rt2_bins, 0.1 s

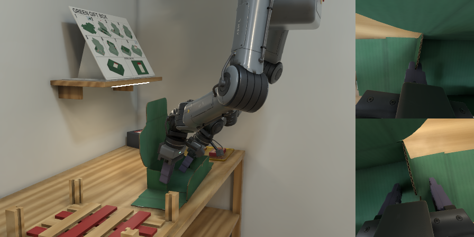R 377 -126 821, 50 5 -87, 12 -99 1, 60. L 348 123 849, 28 -2 -96, -4 -100 1, 2. Base. Camera -161 1187 1241, 40 -90 -16, -92 -40 1

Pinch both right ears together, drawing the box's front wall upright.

0 129 128 128 128 128 128 91 128 128 128 128 128 128 255 128 128 128
